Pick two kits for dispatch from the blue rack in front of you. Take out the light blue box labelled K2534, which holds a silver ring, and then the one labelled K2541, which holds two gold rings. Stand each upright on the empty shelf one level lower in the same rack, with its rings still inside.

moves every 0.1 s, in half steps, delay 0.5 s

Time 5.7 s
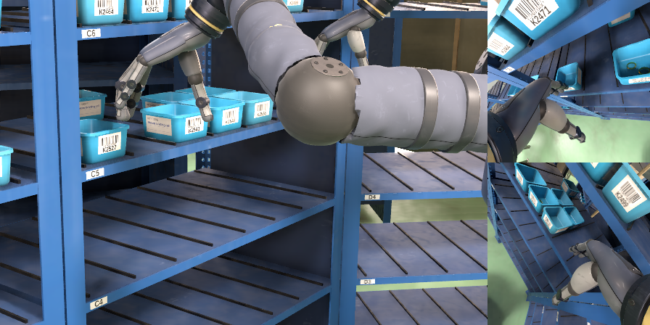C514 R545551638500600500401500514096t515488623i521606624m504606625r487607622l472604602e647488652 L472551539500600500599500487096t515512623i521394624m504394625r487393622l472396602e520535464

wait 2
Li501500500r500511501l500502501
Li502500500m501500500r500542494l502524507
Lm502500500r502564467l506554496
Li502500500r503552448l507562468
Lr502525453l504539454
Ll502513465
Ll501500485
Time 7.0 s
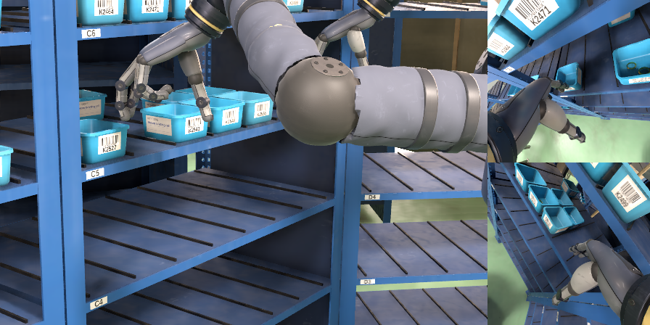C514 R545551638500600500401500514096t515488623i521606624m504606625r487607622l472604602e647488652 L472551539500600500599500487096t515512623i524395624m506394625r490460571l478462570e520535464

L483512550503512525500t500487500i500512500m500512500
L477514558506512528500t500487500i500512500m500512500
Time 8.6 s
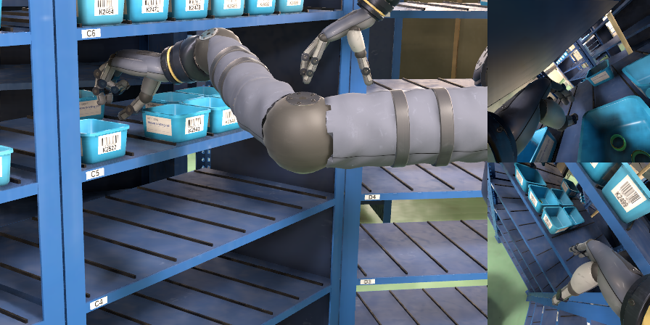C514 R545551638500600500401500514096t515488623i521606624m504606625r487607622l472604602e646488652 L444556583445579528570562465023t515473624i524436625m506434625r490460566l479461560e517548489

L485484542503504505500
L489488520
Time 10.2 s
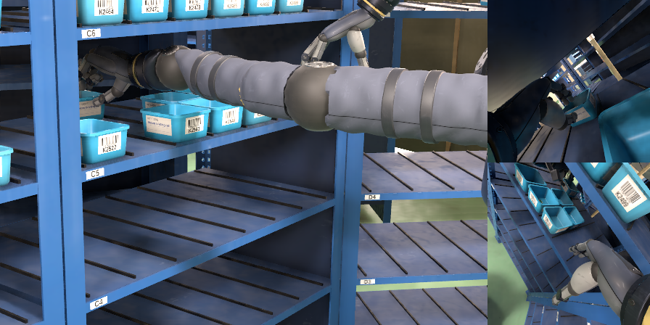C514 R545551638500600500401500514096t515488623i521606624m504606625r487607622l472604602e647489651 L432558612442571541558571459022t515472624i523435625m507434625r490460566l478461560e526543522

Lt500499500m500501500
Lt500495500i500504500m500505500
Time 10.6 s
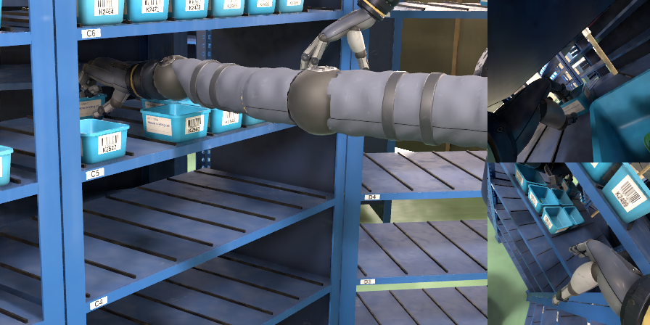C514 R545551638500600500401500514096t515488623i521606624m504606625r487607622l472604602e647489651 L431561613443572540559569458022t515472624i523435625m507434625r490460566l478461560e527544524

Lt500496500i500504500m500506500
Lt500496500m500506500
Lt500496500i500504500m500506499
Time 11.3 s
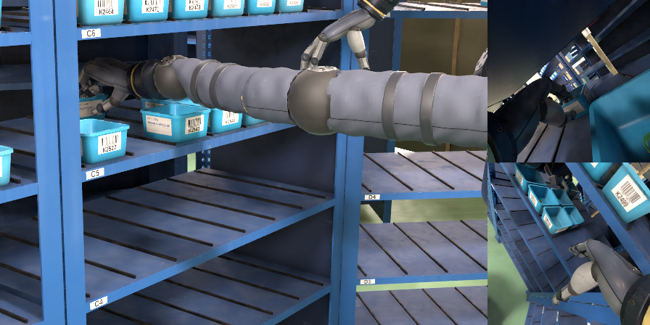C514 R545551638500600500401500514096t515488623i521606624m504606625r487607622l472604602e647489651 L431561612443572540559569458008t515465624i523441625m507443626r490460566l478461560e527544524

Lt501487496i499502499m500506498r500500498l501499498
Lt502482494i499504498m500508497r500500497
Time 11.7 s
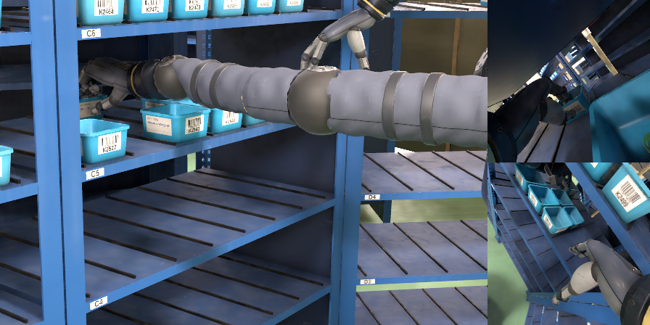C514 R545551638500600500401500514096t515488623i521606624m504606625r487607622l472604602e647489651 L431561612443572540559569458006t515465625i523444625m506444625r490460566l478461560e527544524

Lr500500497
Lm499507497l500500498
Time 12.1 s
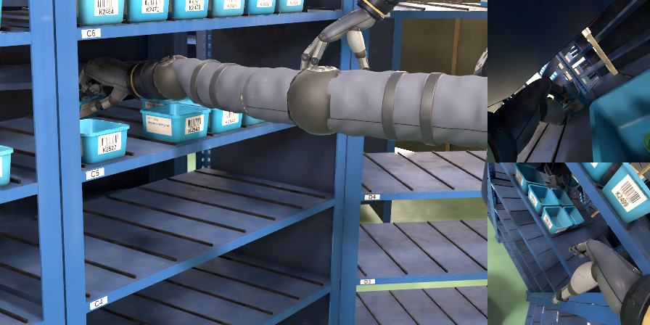C514 R545551638500600500401500514096t515488623i521606624m504606625r487607622l472604602e647489651 L431561612443572540559569458000t516460623i523444625m507447625r490460564l479460558e527544524

L500484500r500499497l500499498
L500478500
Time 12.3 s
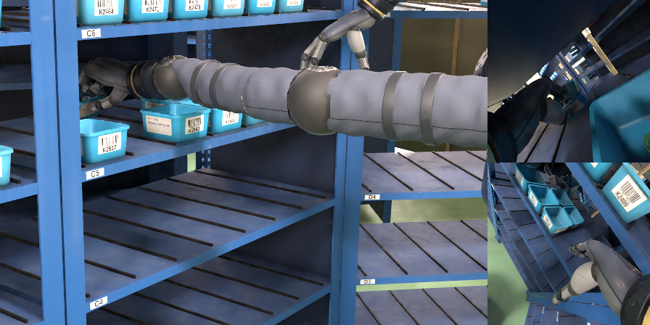C514 R545551638500600500401500514096t515488623i521606624m504606625r487607622l472604602e647489651 L431561612443572540559569458000t516460623i523445624m507447625r490460562l479460556e527544524

L500480498
L500488498t500488495r500499498l500499498
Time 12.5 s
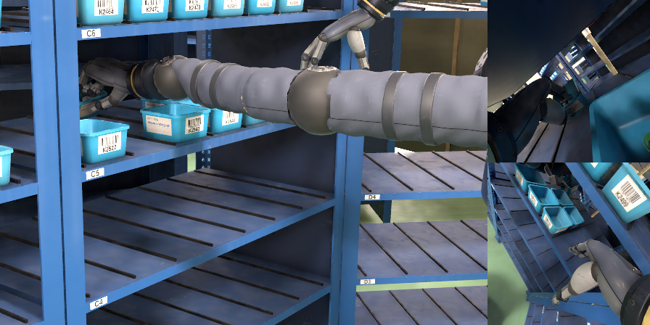C514 R545551638500600500401500514096t515488623i521606624m504606625r487607622l472604602e647489651 L431561612443572540559569458000t516460624i523445624m506447625r490460561l479460555e527544524

hold
L500498500
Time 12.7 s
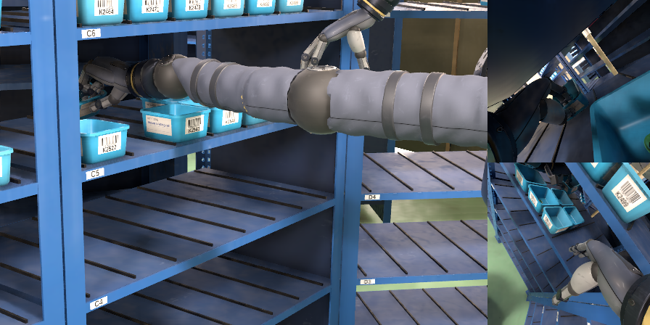C514 R545551638500600500401500514096t515488623i521606624m504606625r487607622l472604602e647489651 L431560613443572540559569458000t516460624i523445624m506447625r490460559l479460554e527543524

Lt500488496r499499499
hold
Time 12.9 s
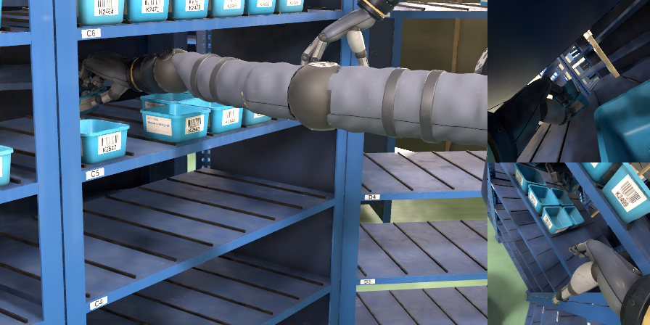C514 R545551638500600500401500514096t515488623i521606624m504606625r487607622l472604602e647489651 L431558613443572540559569458000t516460624i523445624m506448625r490459558l478459553e527542524

L504500493
L507498479500500498500
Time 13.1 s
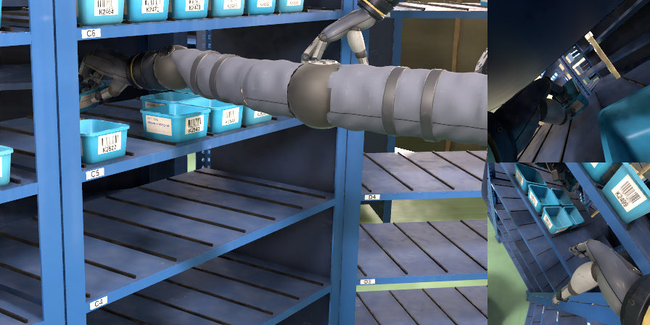C514 R545551638500600500401500514096t515488623i521606624m504606625r487607622l472604602e647489652 L431557612443572540559569458000t515460623i523445624m506448625r490458557l478459551e526542523

L513498458
L522496437498502498500e462496393
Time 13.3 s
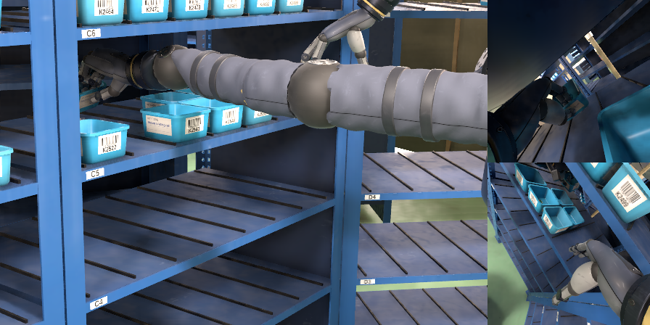C514 R545551638500600500401500514096t515488623i521606624m504606625r487607622l472604602e647489651 L431557612443572540559569458000t515460623i523445624m506448625r490458556l478459551e527541524

L532492419499502496500
L539490406499504496500
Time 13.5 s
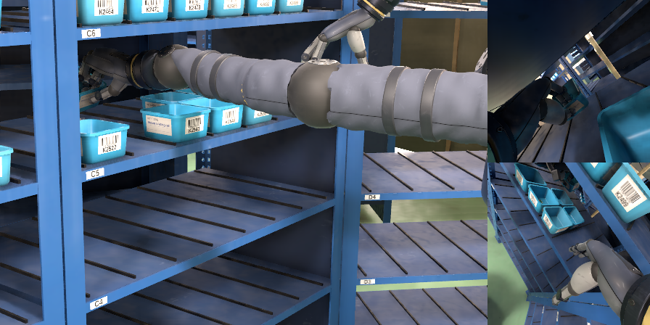C514 R545551638500600500401500514096t515488623i521606624m504606625r487607622l472604602e647489652 L432557612443572540559569458000t515460624i523445624m506448625r490458556l478459551e526542522

L544490399499504496500
L548490400499504496500e499494373
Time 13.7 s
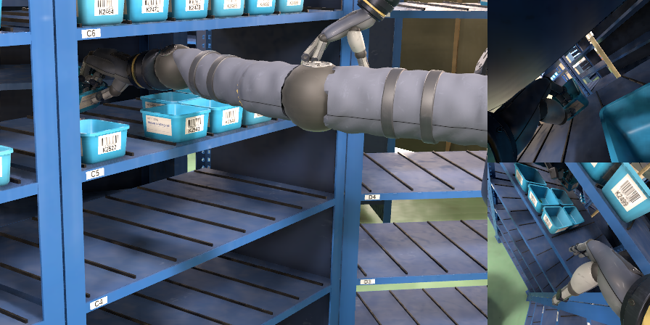C514 R545551638500600500401500514096t515488623i521606624m504606625r487607622l472604602e647489652 L433557608444572540559569458000t515460624i523445624m506447625r489458556l478459551e522542514

L553490407e509490385
L555488416500504498500e517492395
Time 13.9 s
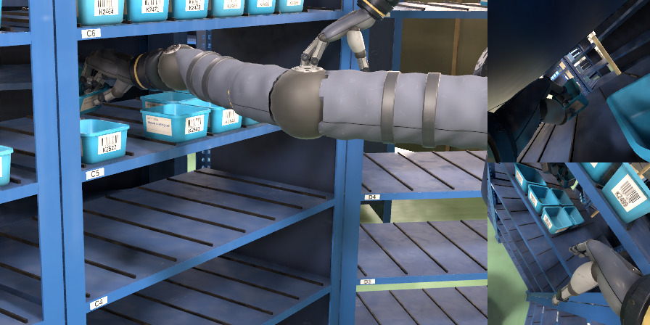C514 R545551638500600500401500514096t515488623i521606624m504606625r487607622l472604602e647488652 L436556600445573540560568458000t515460624i523445624m506448625r489458556l478459551e519542501

L554488430500504498500
L552490442498504498500
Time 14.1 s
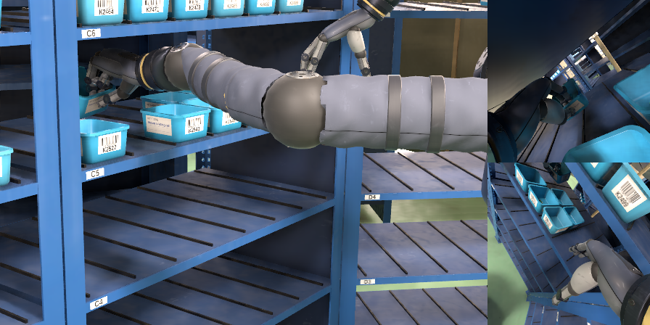C514 R545551638500600500401500514096t515488623i521606624m504606625r487607622l472604602e647488652 L441555589446574540560567457000t515460624i523445624m506448625r489458556l478459551e517542486

L556488451499504496500
L562488452497504495500m499507496r500499500
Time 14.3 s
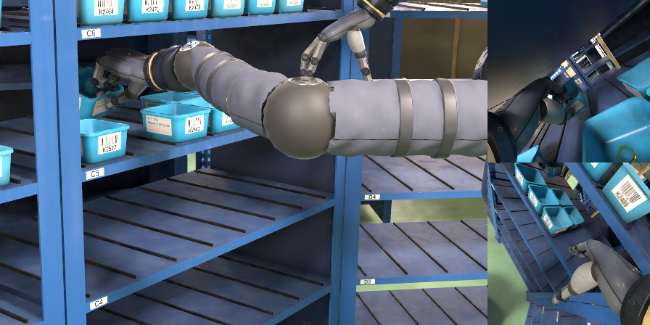C514 R545551638500600500401500514096t515488623i521606624m504606625r487607622l472604602e647488652 L446554578447574541560567456000t515460624i523445624m506448625r489458556l478459551e518541474

L568488449495504495500e528478437
L575490445495506493500e535470432
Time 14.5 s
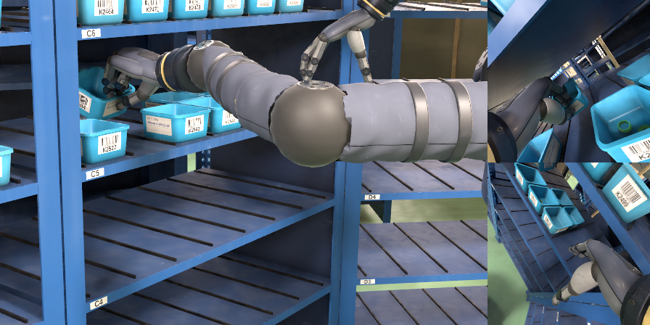C514 R545551638500600500401500514096t515488623i521606624m504606625r487607622l472604602e647489652 L452552570447574542560567456000t515460624i523445624m506448625r489458556l478459551e520541464

L578498443492506490500
L577514445488504489500
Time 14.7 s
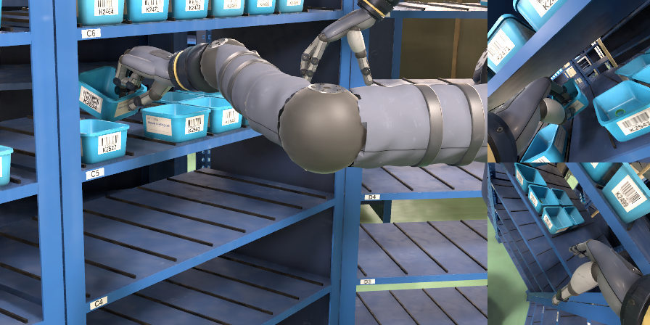C514 R545551638500600500401500514096t515488623i521606624m504606625r487607622l472604602e647489652 L458551565449575542560566455000t515460624i523445624m506448625r489458556l478459551e522541457

L568534449488504487500
L557556455488504487500
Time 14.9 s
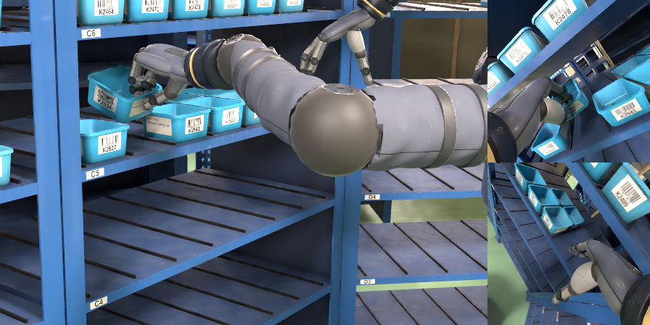C514 R545551638500600500401500514096t515488623i521606624m504606625r487607622l472604602e647488652 L465550559450576542560565453000t515460624i523445624m506448624r490457556l478459551e525539450

L542578466486504487500
L529594478486504489500e512526482
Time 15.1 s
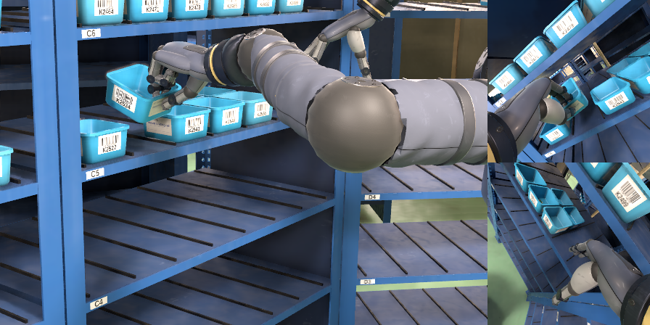C514 R545551638500600500401500514096t515488623i521606624m504606625r487607622l472604602e647489652 L474550553453578541561562451000t515460624i523445624m505448624r490457556l478459551e529536442

Re500498500 L510600492488504491500t499488496e500530498
L492600507492502492500e488534516
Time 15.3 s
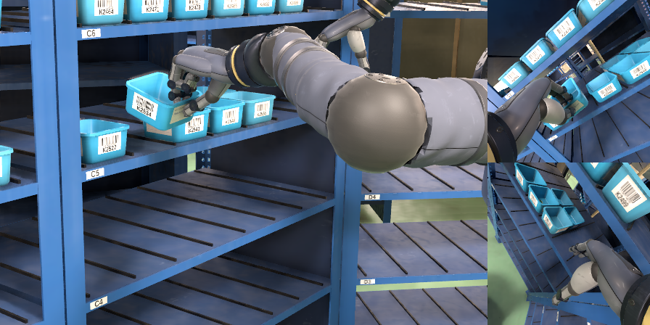C514 R545551638500600500401500514096t515488623i521606624m504606625r487607622l472604602e647489652 L482553547457582538563557447000t515460624i523445624m505448624r490457556l478459551e533536436

L473596521491502494500
L456588533493502496500
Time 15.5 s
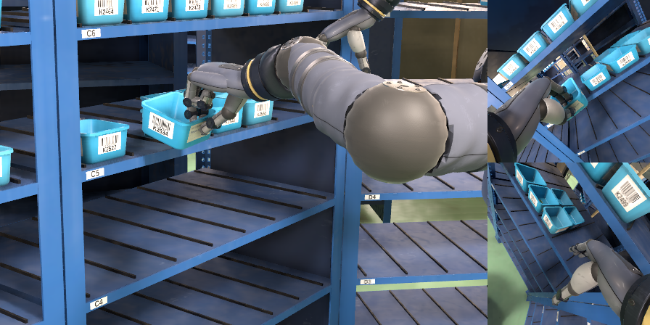C514 R545551638500600500401500514096t515488623i521606624m504606625r487607622l472604602e647489652 L487561543461585534565552444000t515460624i523445624m505448624r490457556l478459551e536538433

L444582543494502499500
L438576548494502499500
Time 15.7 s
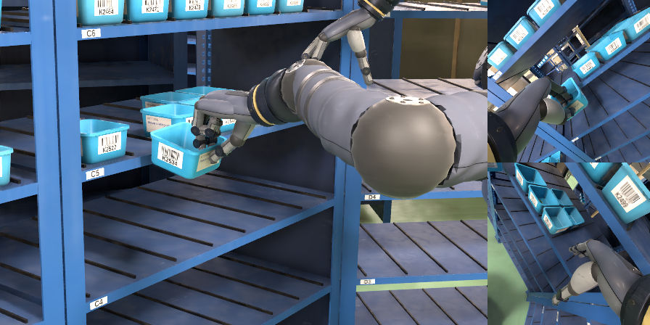C514 R545551638500600500401500514096t515488623i521606624m504606625r487607622l472604602e646488652 L488572541464588531565547441000t515460624i523445624m505448624r490457556l478459551e536541432

L436566548496500501500e467528567
L439558546498500502500
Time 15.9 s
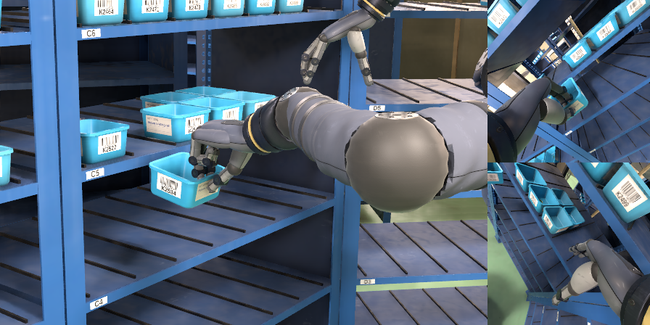C514 R545551638500600500401500514096t515488623i521606624m504606625r487607622l472604602e647489652 L486583543467590528566544439000t515460624i523445624m505448624r490457556l478459551e534545435

L451544538498500502500
L466530525498500502500
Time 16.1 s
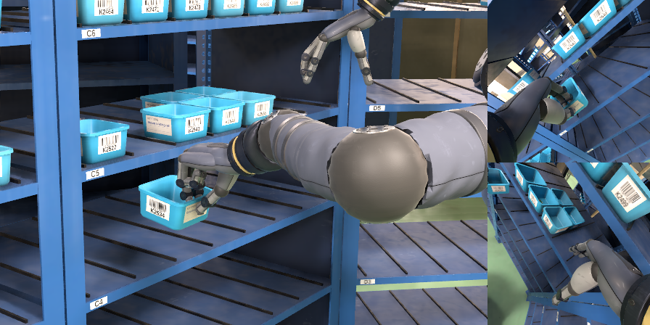C514 R545551638500600500401500514096t515488623i521606624m504606625r487607622l472604602e647489651 L480592548468591526566542437000t515460624i523445624m505448624r490457556l478459551e530550441

L481512512
L493502505
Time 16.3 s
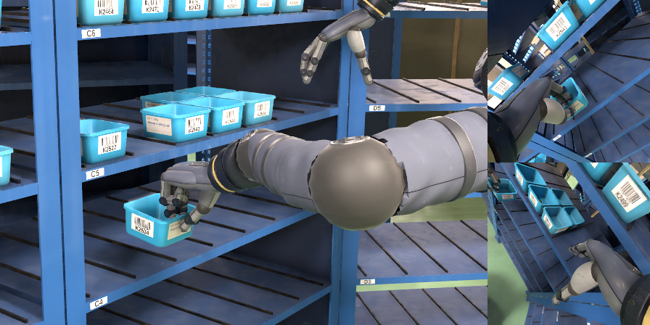C514 R545551638500600500401500514096t515488623i521606624m504606625r487607622l472604602e647489651 L473600553468592525566540436000t515460624i523445624m505448624r490457556l478459551e526553449

hold
hold
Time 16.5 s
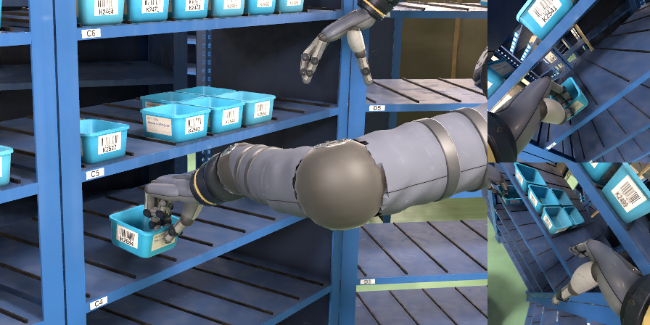C514 R545551638500600500401500514096t515488623i521606624m504606625r487607622l472604602e647488651 L468605557468592524566539436000t515460624i523445624m505448624r490457556l478459551e524555455

L500500500
L498502500497500495500
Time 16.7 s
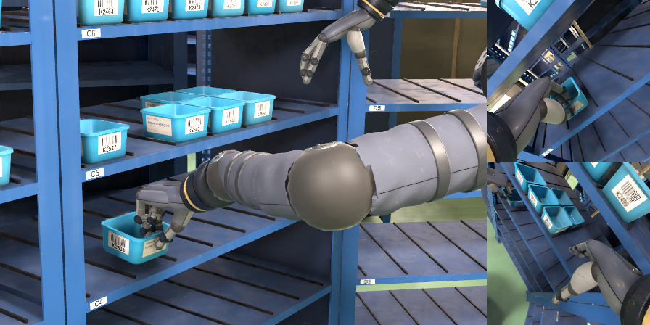C514 R545551638500600500401500514096t515488623i521606624m504606625r487607622l472604602e647488652 L465607559468592523566539435000t515460624i523445624m505448624r490457556l478459551e523556457

L496504501494502490500
L495504503492502488500
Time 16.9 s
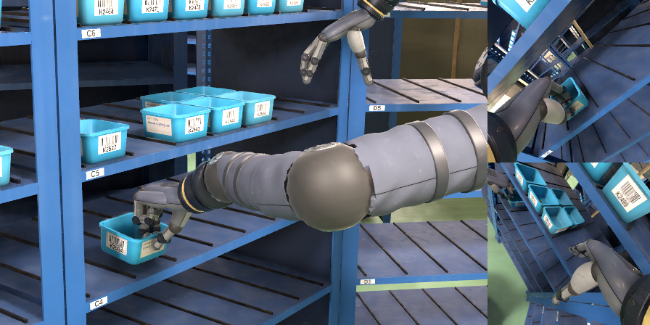C514 R545551638500600500401500514096t515488623i521606624m504606625r487607622l472604602e647488652 L465607559468592523565539436000t515460624i523445624m505448624r490457556l478459551e523556458

L497508503492502488500
L497512503496502491500
L496514501497500495500
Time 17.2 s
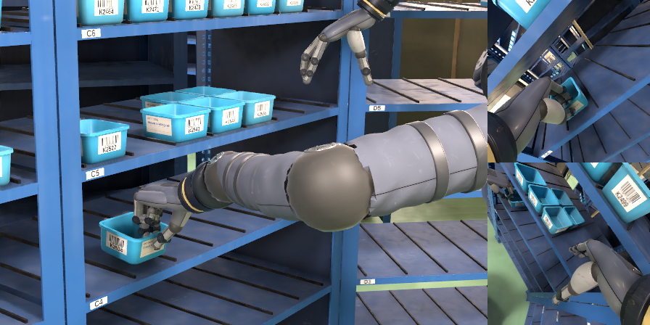C514 R545551638500600500401500514096t515488623i521606624m504606625r487607622l472604602e647488652 L465607559468592523566539435000t515460624i523445624m505448624r490457556l478459551e523556458

hold
L500502500
